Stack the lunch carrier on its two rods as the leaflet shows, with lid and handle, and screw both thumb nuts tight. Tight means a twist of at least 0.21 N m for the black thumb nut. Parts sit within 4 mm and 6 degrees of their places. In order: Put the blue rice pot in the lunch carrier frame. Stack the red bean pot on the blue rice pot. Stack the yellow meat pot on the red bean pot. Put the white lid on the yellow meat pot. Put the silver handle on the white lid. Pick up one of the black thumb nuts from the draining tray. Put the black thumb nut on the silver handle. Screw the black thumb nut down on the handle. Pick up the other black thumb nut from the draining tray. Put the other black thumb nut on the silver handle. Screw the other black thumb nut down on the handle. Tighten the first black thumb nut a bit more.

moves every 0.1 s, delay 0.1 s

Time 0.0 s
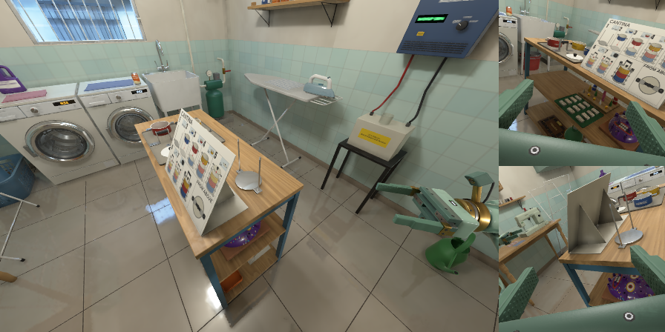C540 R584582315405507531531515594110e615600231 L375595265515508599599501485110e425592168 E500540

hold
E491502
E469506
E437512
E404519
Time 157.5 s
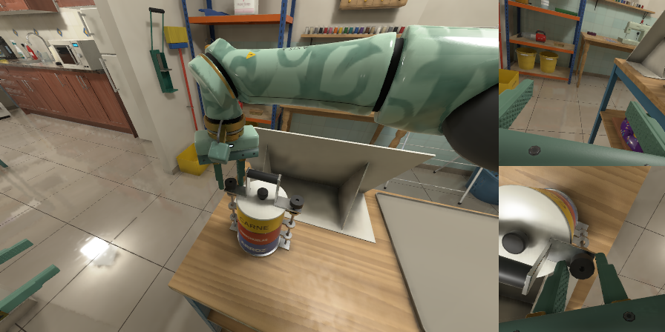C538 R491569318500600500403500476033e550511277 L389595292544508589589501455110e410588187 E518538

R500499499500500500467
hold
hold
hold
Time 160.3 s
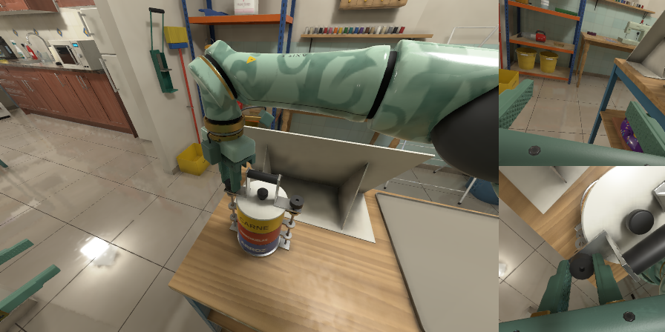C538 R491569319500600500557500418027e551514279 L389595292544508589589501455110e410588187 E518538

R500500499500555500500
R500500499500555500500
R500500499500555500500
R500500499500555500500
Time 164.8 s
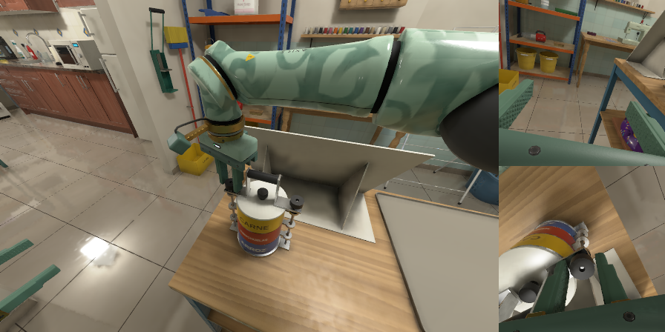C538 R491569318500600500422500563026e550511277 L389595292544508589589501455110e410588187 E518538

hold
hold
R501500500500512500500
R501500500500533500500e501504502
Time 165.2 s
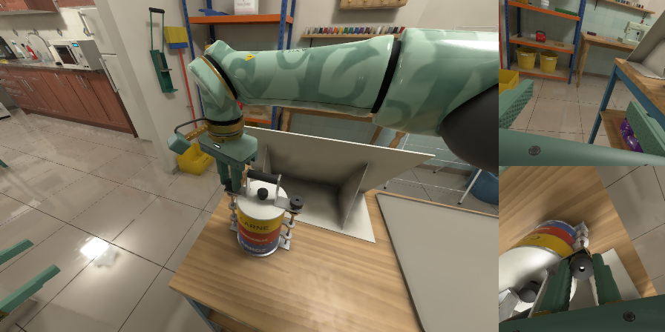C538 R491569318500600500423500564025e550511277 L389595292544508589589501455110e410588187 E518538

R501500500500548500500
R501500499500552500500
R501500499500553500500
R501500499500553500500
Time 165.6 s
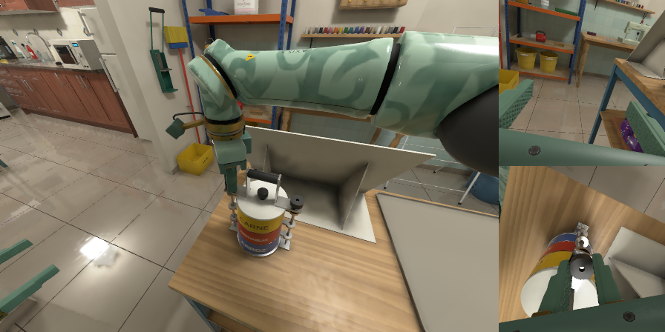C538 R491569318500600500492500600025e551512278 L389595292544508589589501455110e410588187 E518538

R501500499500553500500
R501500499500553500500
R501500499500553500500
R501500499500553500500
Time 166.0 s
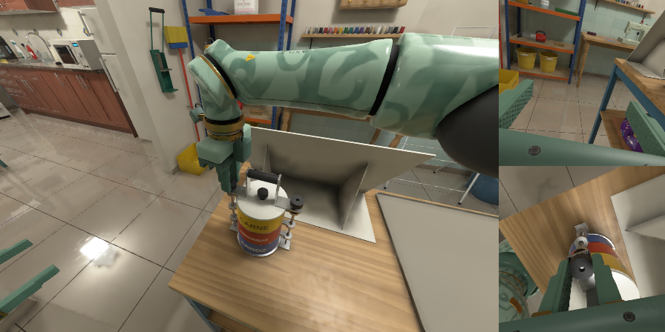C538 R491569318500600500565500576025e551513278 L389595292544508589589501455110e410588187 E518538

R501500499500553500500
R501500499500553500500
R501500499500553500500
R500500499500553500500
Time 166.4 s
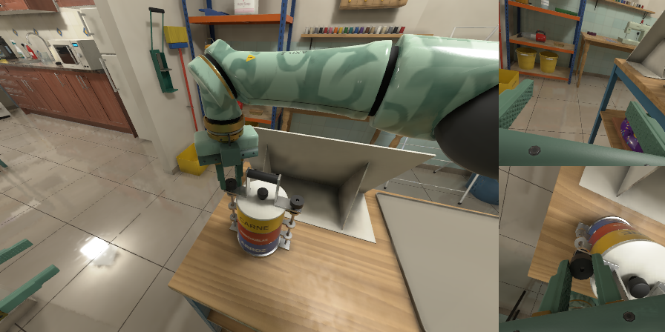C538 R491569318500600500599500517025e551513278 L389595292544508589589501455110e410588187 E518538

R500500499500541500500
R500500499500520500500
hold
hold
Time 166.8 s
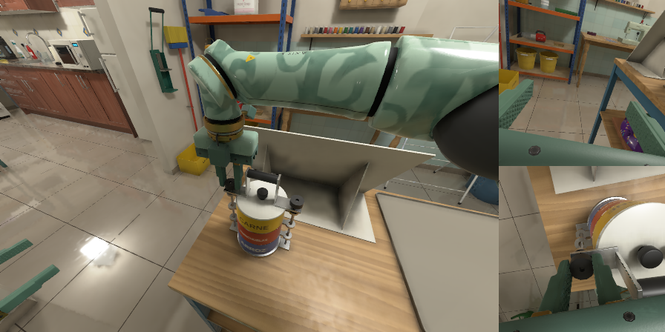C538 R491569318500600500596500470025e550513278 L389595292544508589589501455110e410588187 E518538

R500500499500522500500
R500500499501539500500
R500500499501529500500
R500500499500511500500
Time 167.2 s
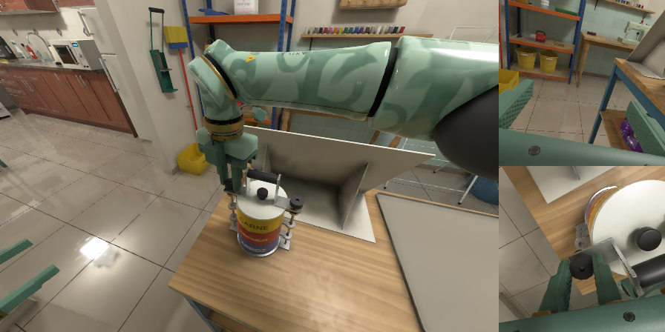C538 R491569318501600500580499440025e550513278 L389595292544508589589501455110e410588187 E518538

hold
hold
R500500499500516501500
R500500499500529500500
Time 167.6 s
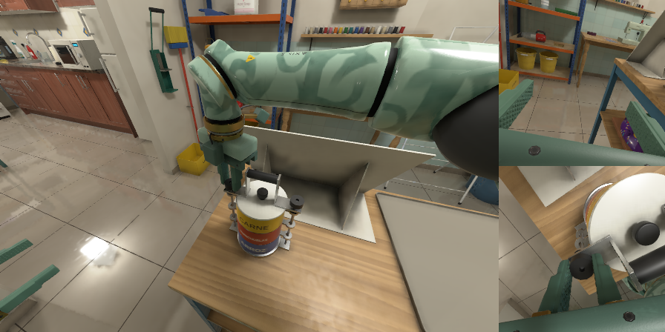C538 R491569318500600500576499435025e550513278 L389595292544508589589501455110e410588187 E518538

R500500499500522500500
hold
hold
hold
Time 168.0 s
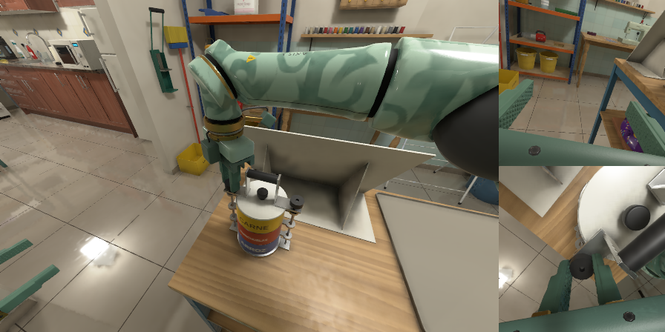C538 R491569318500600500558500419025e551513278 L389595292544508589589501455110e410588187 E518538

R500500499500501500510
R500500499501501500509
hold
hold
hold
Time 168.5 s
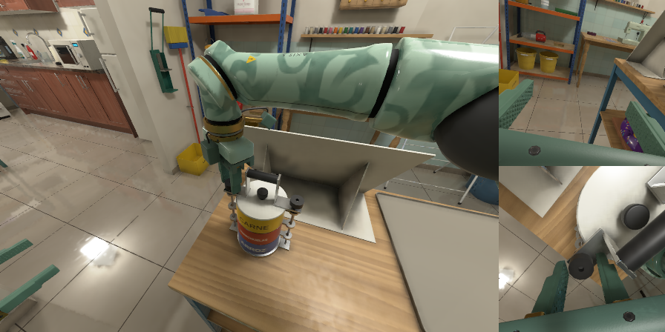C538 R491569318500600500558500418034e551513278 L389595292544508589589501455110e410588187 E518538

hold
R500489499
R500477499
R500465500
R502459499500500500503
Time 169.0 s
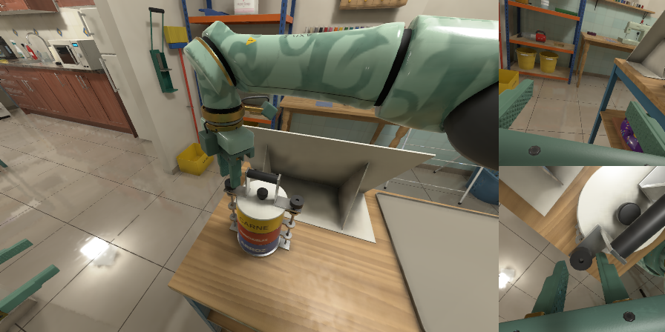C538 R491560318500600501558500418034e549509276 L389595292544508589589501455110e410588187 E518538

R509458496
R517463493500498500500
R521478492499485500500
R521493491499469500500
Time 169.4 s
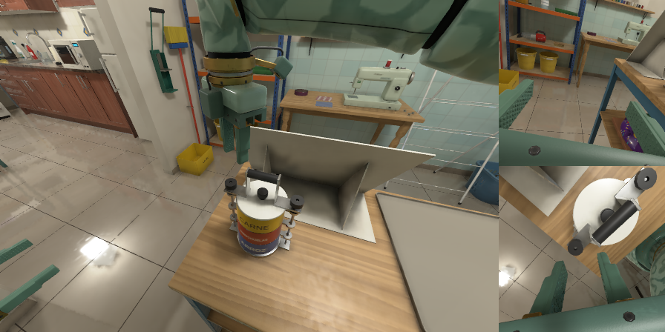C538 R496546316500600501561501421037e551502272 L389595292544508589589501455110e410588187 E518538

R521499492500457500500
R521499492500450500500
R520499492500448499500
R520500492500448499500
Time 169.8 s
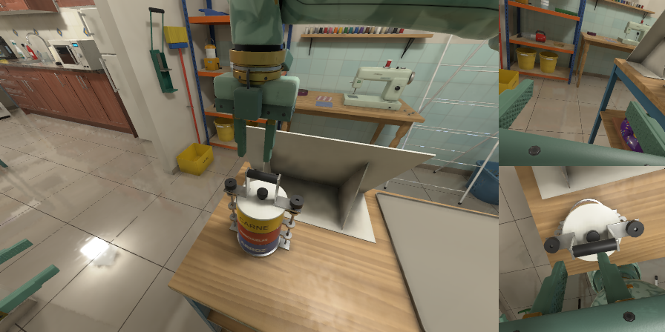C538 R506545312500600500599500484037e564499270 L389595292544508589589501455110e410588187 E518538

R520500492500448500500
R520499492499449500500
R520500492500449500500
R519501492500449500500
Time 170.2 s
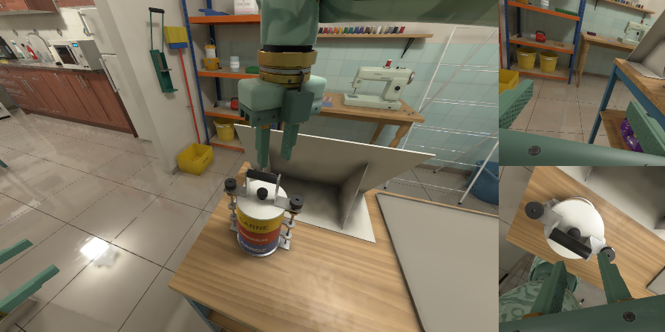C538 R515545309500600500581500558037e573498268 L389595292544508589589501455110e410588187 E518538

R519502492500449499500
R518502493500450499500
R516503494500450500500
R514504494499449500500
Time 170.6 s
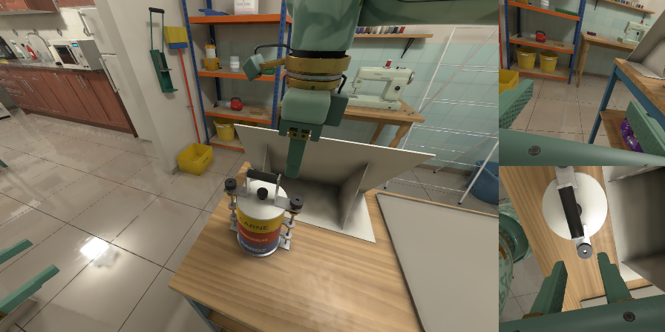C538 R522547306500600501519499598037e582498265 L389595292544508589589501455110e410588187 E518538

R509506496499449499500
R505507498500450499500
R502507499500457500500
R502506499500466500500
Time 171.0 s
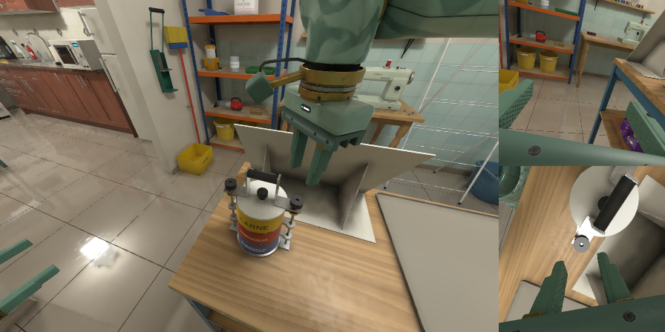C538 R525549305500600500455500589037e584499264 L389595292544508589589501455110e410588187 E518538

R502504499500480500500
R501502499500491500500
hold
hold
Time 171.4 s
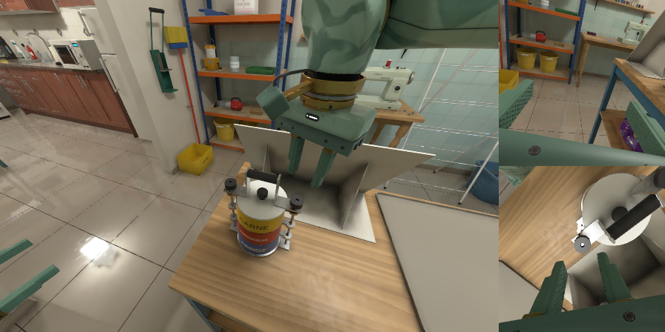C538 R526551304500600500433500575037e585500265 L389595292544508589589501455110e410588187 E518538

hold
R499508500500497500500
R499516500500493500500
R500520500500493500500
R500521500500494500500
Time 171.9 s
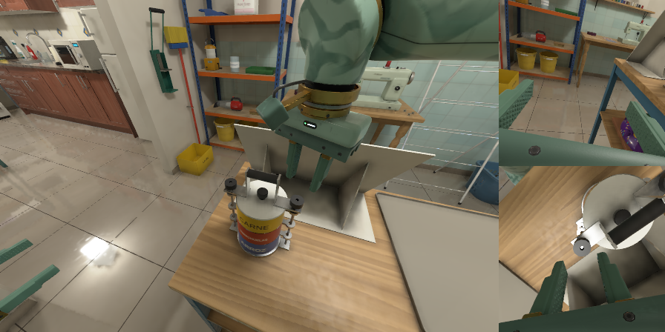C538 R525554305500600500430500571037e586502266 L389595292544508589589501455110e410588187 E518538

R500522500500494500500
R500521500500494500500
R500519499500494500500
R499518500500495500500
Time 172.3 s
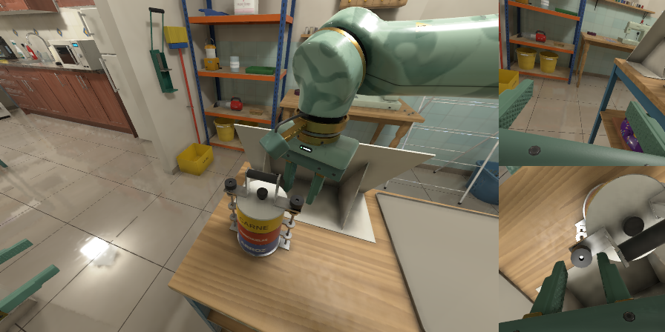C538 R525565305500600500423500564037e587507269 L389595292544508589589501455110e410588187 E518538

R499510500
hold
hold
hold
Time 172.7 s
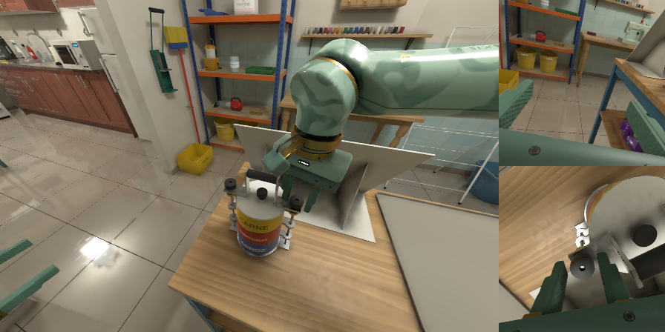C538 R525568305500600500421500561037e588509269 L389595292544508589589501455110e410588187 E518538

R500499500500500500463
hold
hold
hold
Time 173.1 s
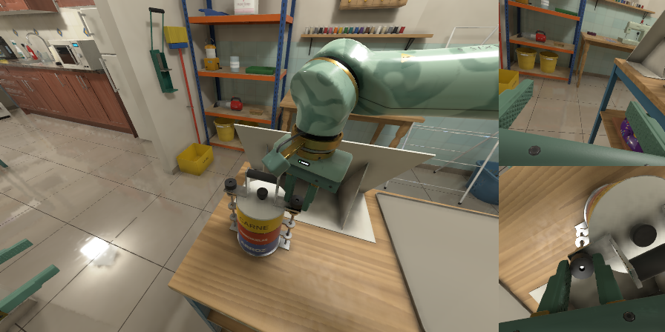C538 R525568305500600500421499561027e588509269 L389595292544508589589501455110e410588187 E518538

R500500500500503499500
R500500500500522500500
R500500500500542500500
R500500500500551500500
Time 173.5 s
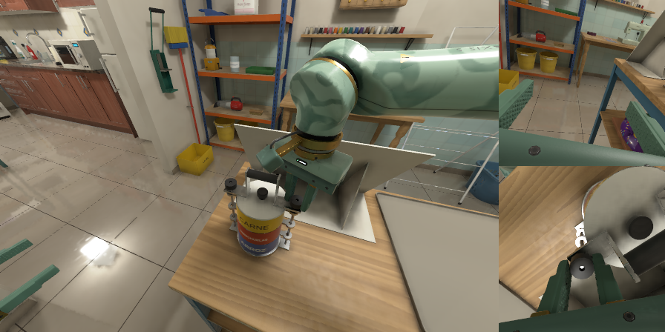C538 R525568305500600500436500577027e588509269 L389595292544508589589501455110e410588187 E518538

R500500500500553500500
R500500499500554500500
R500500499500554500500
R500500499500553501500e502506502
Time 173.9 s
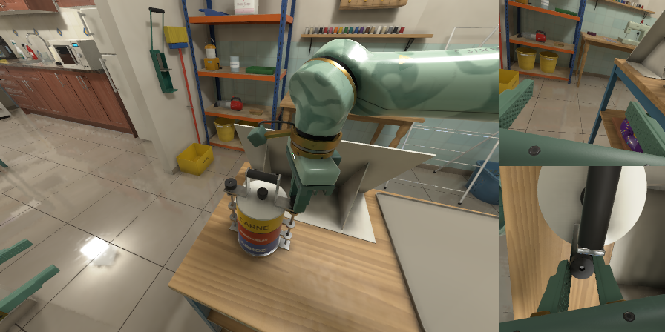C538 R525568305500600500510500600027e588510270 L389595292544508589589501455110e410588187 E518538

R500500499500553501500
R500500499500553501500
R500500499500554500500
R500500499500554500500
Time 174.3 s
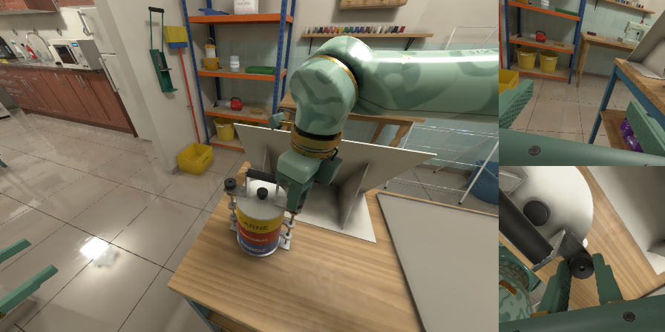C538 R525568305500600500583499555027e588512270 L389594292544508589589501455110e410587186 E518538

R500500499500553501500
R500500499500553501500
R499500499499550501500
R499500499499532500500
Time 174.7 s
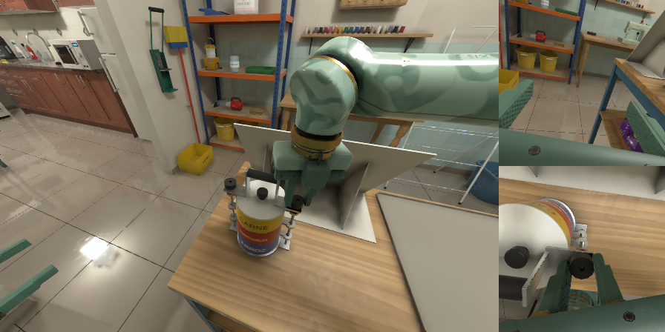C538 R525568305500600500598500483027e589513271 L389594292544508589589501455110e410587186 E518538

R499500499500513500500
hold
hold
R499500500500522500500
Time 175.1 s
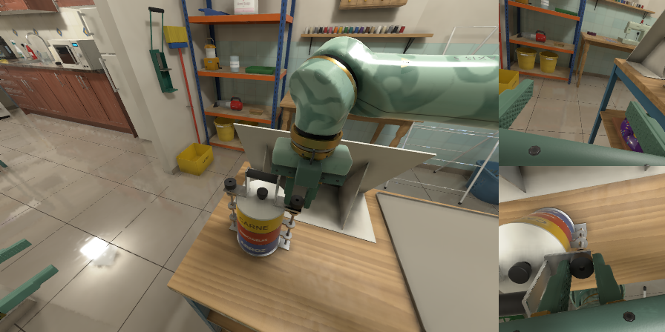C538 R525568305500600500596500472027e589514271 L389594292544508589589501455110e410587187 E518538

R499500500500539500500e501509503
R499500499500529501500
R499500500500511501500
R500500500
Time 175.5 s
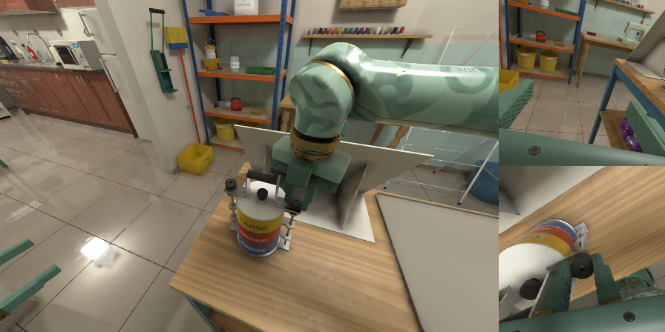C538 R525569305500600500579500439025e589517273 L389595292544508589589501455110e410588187 E518538

hold
R500500500500502500500
R500500500500509500500
R500500500500516500500
R500500500500513500500
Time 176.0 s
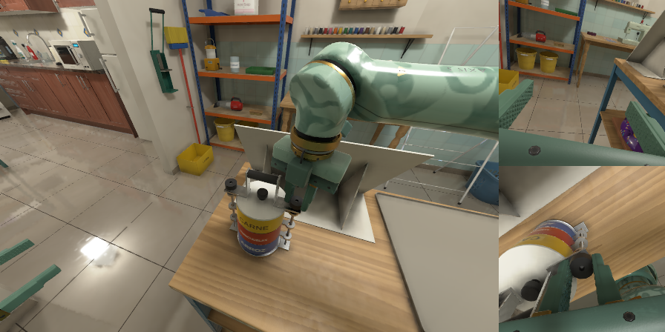C538 R526569305500600500574500432025e589518273 L389595292544508589589501455110e410588187 E518538

hold
R500500500500503500500
hold
hold
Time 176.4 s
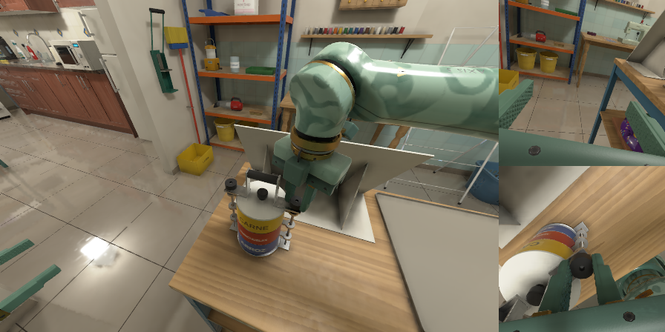C538 R526569305500600500568500427025e589518273 L389595292544508589589501455110e410588187 E518538

R500500500500501500510
R500500500500501500509
hold
hold
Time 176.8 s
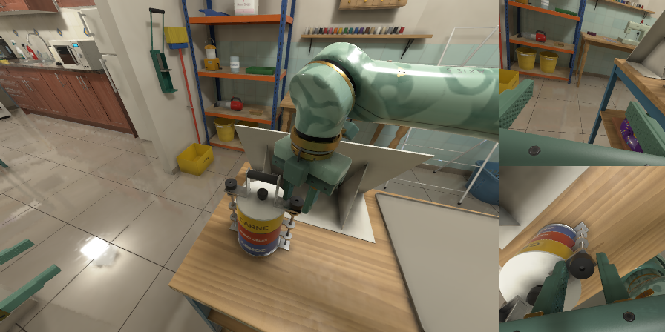C538 R526569305500600500568500427034e589518273 L389595292544508589589501455110e410588187 E518538

hold
hold
R500489500
R500478499
R499467499
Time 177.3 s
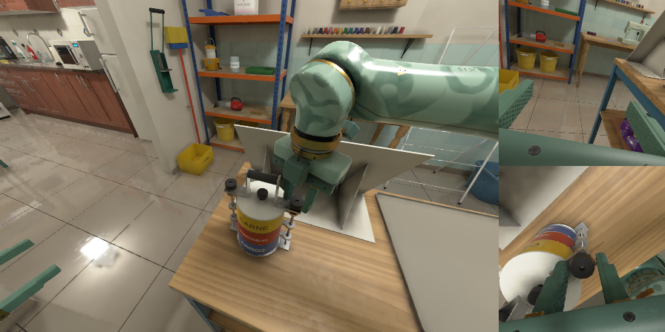C538 R526566305500600500568500426034e589515272 L389595292544508589589501455110e410588187 E518538

R500460499
R501457495
R503457488
R507463477
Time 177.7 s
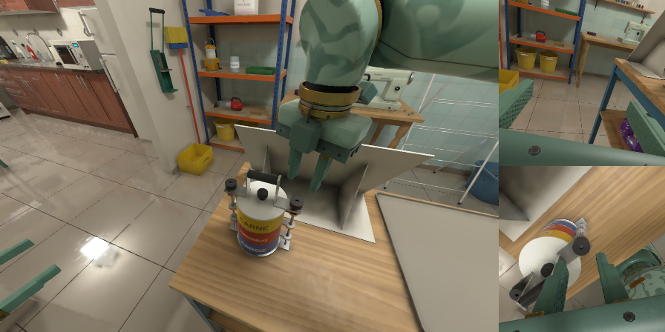C538 R526549304500600500568500426034e587504267 L389595292544508589589501455110e410588187 E518538

R511471468500499500540
R512477465500499500540
R511480466500500500540
R509484472500501500516
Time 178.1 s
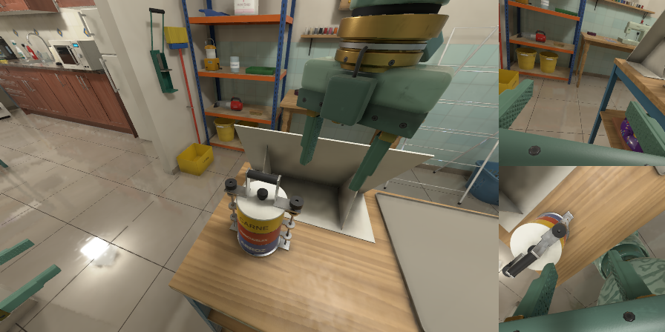C538 R529538292500600500568501427074e592500261 L389595292544508589589501455110e410588187 E518538

R507489480
R504495490
R501498497
hold
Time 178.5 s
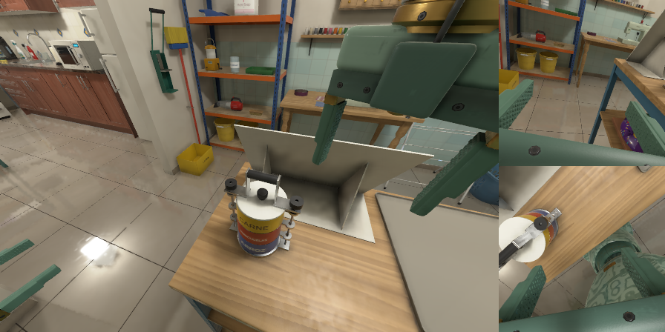C538 R532533283500600501568501426090e596497256 L389595292544508589589501455110e410588187 E518538

hold
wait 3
R499501500
hold
hold
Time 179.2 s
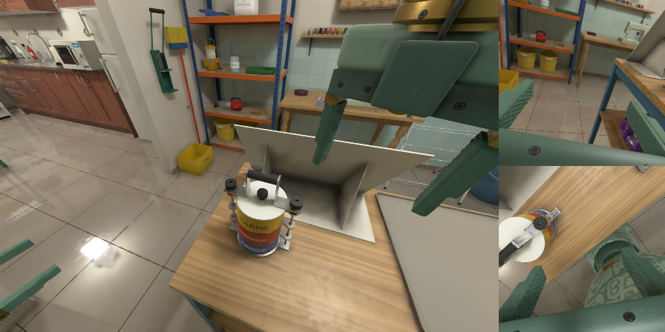C538 R532533283500600500568500426090e596497256 L389595292544508589589501455110e410588187 E518538

hold
hold
hold
hold
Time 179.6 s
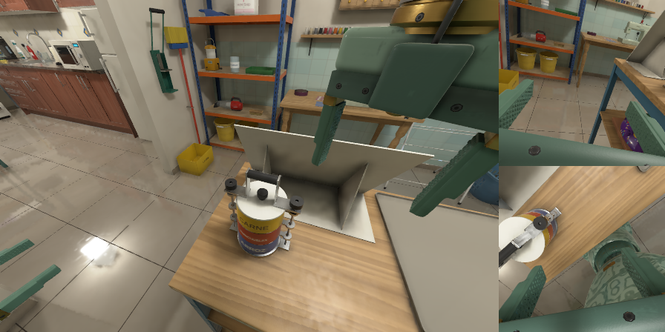C538 R532533283500600500568500426090e596497256 L389595292544508589589501455110e410588187 E518538

hold
hold
hold
hold
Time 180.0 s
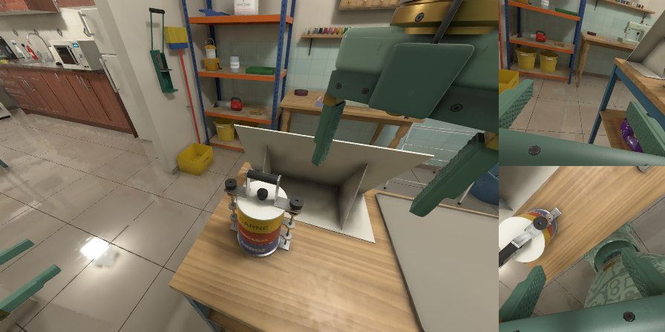C538 R532533283500600500568500426090e596497256 L389595292544508589589501455110e410588187 E518538

done
